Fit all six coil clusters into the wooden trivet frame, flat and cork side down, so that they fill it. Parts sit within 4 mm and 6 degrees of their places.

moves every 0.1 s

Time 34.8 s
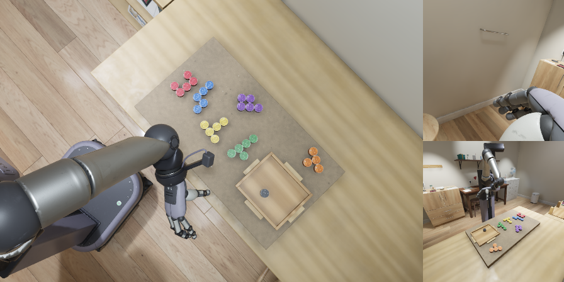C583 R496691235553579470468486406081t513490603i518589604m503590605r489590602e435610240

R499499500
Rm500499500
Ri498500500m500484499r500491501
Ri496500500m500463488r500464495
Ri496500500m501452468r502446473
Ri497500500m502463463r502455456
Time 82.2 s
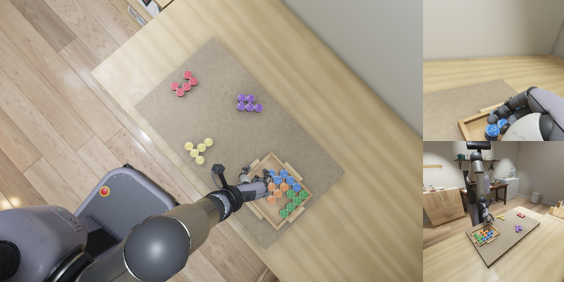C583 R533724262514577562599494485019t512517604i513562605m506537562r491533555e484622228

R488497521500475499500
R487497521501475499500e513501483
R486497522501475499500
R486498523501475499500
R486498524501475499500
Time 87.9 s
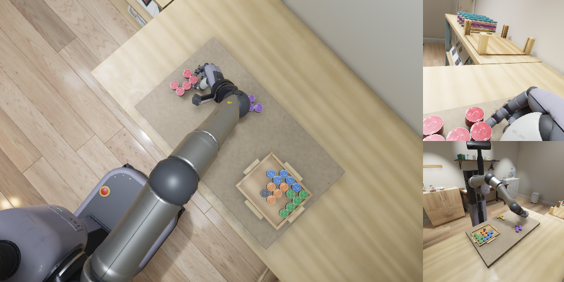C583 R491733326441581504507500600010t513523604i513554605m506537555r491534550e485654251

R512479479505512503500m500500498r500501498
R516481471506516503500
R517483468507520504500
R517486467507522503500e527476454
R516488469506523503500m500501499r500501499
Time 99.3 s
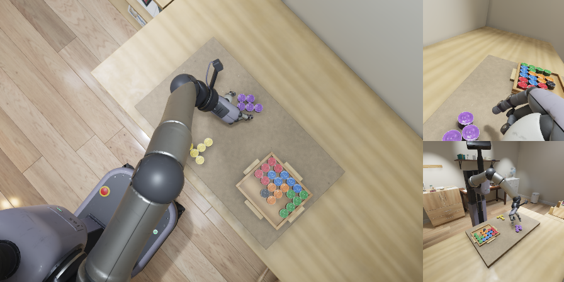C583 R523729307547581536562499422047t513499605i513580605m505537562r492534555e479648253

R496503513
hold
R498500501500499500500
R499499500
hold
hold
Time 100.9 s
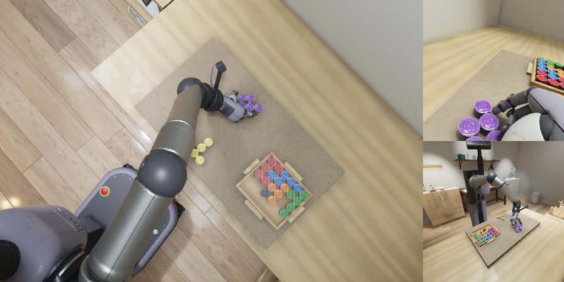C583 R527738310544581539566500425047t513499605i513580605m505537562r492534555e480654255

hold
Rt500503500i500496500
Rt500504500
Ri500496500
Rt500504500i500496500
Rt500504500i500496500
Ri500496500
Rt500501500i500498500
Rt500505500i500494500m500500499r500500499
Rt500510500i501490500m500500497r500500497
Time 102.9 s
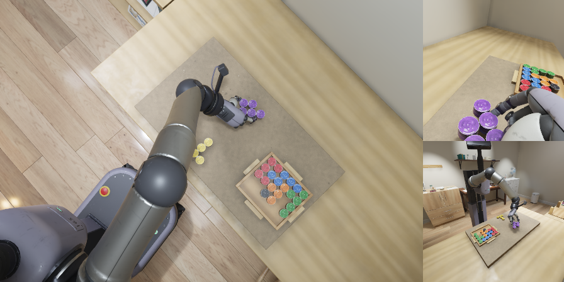C583 R527729302548581535560500420038t513505605i513572606m505537554r492534549e481646252

R500484445500520499500
R501488441500522499500
R501493438500523500500
R501498438500523500500m500501499r500501499
R501503438500523500500
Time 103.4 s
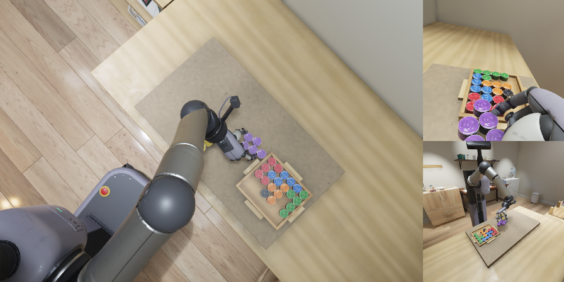C583 R528725278556580521534501406038t513505605i513572606m505537553r492535547e485637243

R501507439499523500500e510493484
R501509442499522500500
R501510448499519500500
R500508460500515499500
R500506471500511500500
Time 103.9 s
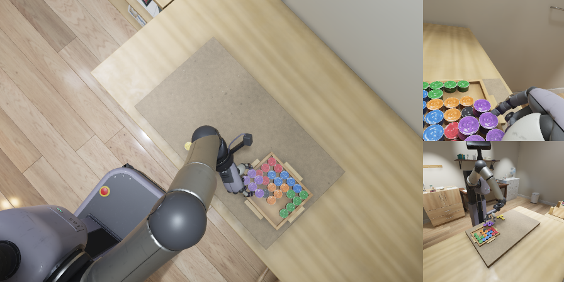C583 R530729254560580503505500400038t513505605i513572606m505538552r491536547e489635237

R499503484
R499501493500503500500
hold
hold
hold
R499501500500501499500
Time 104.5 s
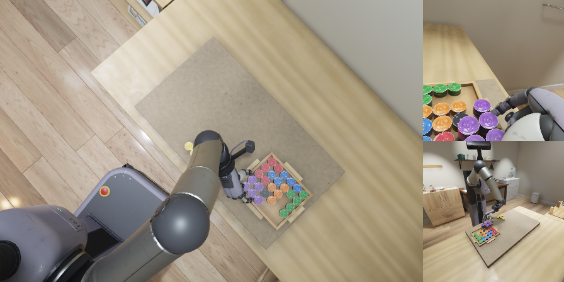C583 R530730250560580500499500400038t513505605i513572606m505538552r491536547e491635235

R498504501
R498505501
R498505501500501500500
R499505500
R499505500
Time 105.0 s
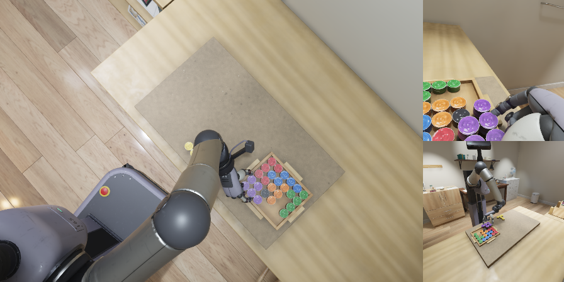C583 R530732250560580499497500400038t513505605i513572606m505538552r491536547e491637237

R499504500
R499503500
R500502500
R501500500
R502499500
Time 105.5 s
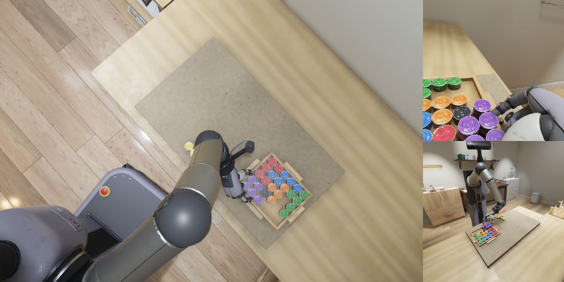C583 R530734250560580499497500400038t513505605i513572606m505538552r491536547e491638237

R503499500
hold
R501500500
R500501500t502512499i500488499
R500502500
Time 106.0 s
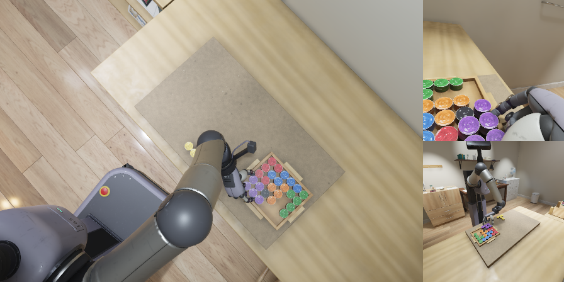C583 R531734250560580499497500400038t513505605i513573605m505538552r491536547e492639237

hold
R499501500
hold
hold
R499500500
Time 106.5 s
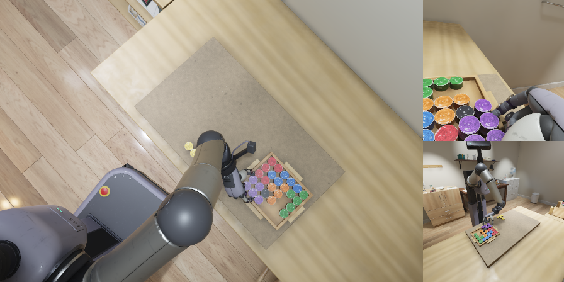C583 R531735250560580499497500400038t514505604i512572605m505538552r491536547e492639237

hold
hold
Rt500506500i501494500
Rt499500500i500500501
Rt500498500i500502500
Rt500497500i500503500
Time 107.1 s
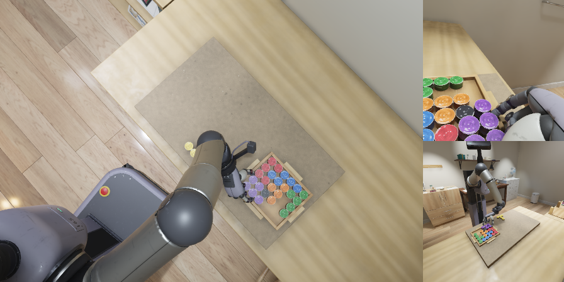C583 R531735250560580499497500400040t513504604i512574606m505538552r491536547e492639237

Rt501496500i500503499
Ri500503500
Rt500498500i500503500m500499504r500499503
Rt499500500m500500505r500499504
R499498500m500500506r500499504
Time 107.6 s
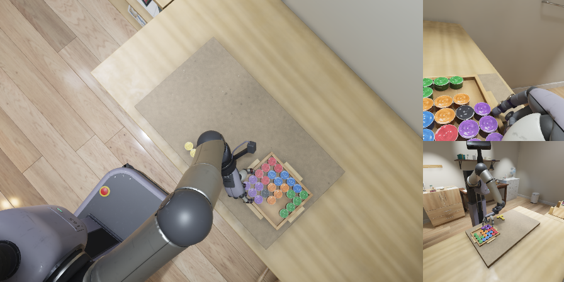C583 R531735250560580499497500400046t514499604i512578605m505537555r492535549e492639237

R499495500m500500505r500499505
R499493500m500500504r500499505
R499492500m500499504
R494491503t500498500i501502500
R487487508r500500501
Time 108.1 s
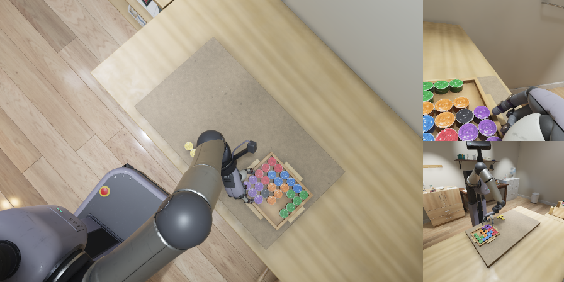C583 R531733250560580499497500400045t513500604i512579605m505536562r492534555e492638237

R477485516500501500500
R466484523500501501500
R457487529499501502500
R452491533499501502500
R450496535500502502500
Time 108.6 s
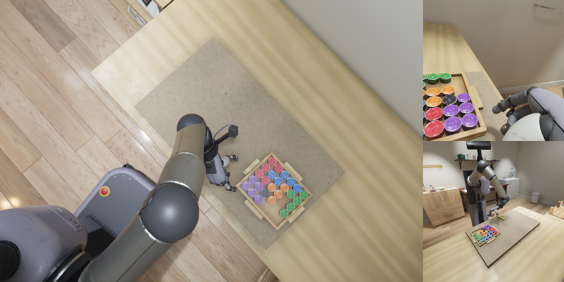C583 R517727260559581497496500400048t513498604i513580605m505536562r492534555e485635241

R449501535500502503500
R450505534500502503500
R454508531
R461509526500501502500
R471507519
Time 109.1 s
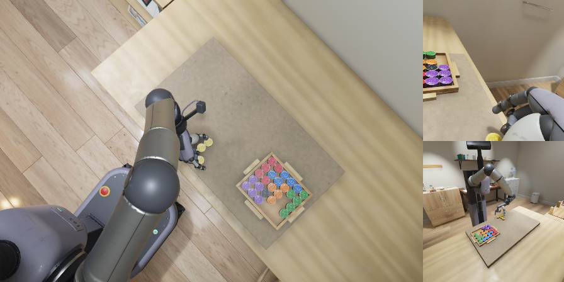C583 R496729273556583496494499400048t513498604i513580605m505536562r492534555e477641251

R481505512
R491502506
hold
hold
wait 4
R500499499
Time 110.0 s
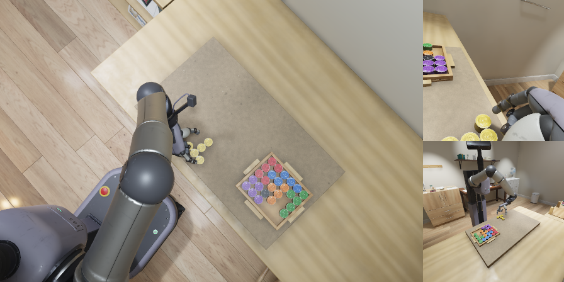C583 R492731277555583496493499400048t513498604i513580605m505536562r492534555e475643253

hold
hold
hold
R501503495
R504506490
R505508488501500501500
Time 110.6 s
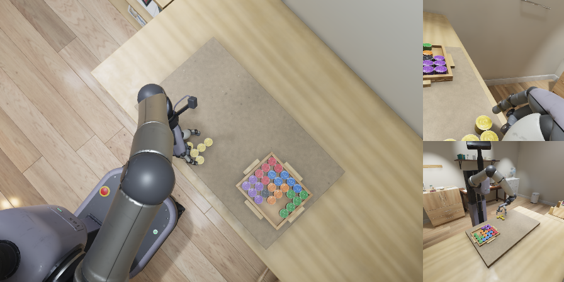C583 R492732275555583496493499400048t513498604i513580605m505536562r492534555e476643253

R505509489
R502511493e501503501
R501512496
R499511498
R499509499
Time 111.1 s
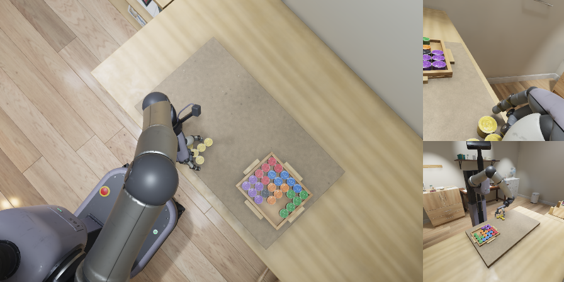C583 R494736272555584496493500400048t513498604i513580605m505536562r492534555e477644253

hold
hold
R499500500
Rt500505500i500495500
Rt500506500
Rt500506500i500495500
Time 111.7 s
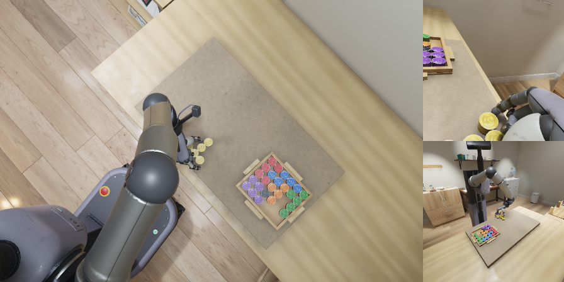C583 R494738272555584497493500400041t513502604i513576605m505536562r492534555e477645253

Rt500506500i500495500
Rt500505500i500495500
Rt500501500i500499500
Rt500505500i500495500m500500499
Rt500510500i500490500m500500497r500500498
Rt500512500i500487500
R500497500m500500497r500500497
R500494500t501513500i501487500m500500497
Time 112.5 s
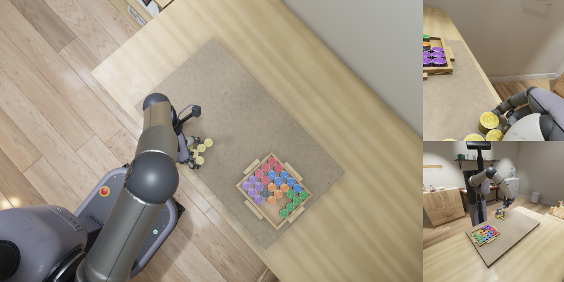C583 R494738272555584497493500400037t513505604i512573605m505536559r492534553e477645253

R499489500r500500498
R500485499m500500497r500500498
R506481494r500500498
R514480487
R525480478500499500500t500513499m500500498r500500498
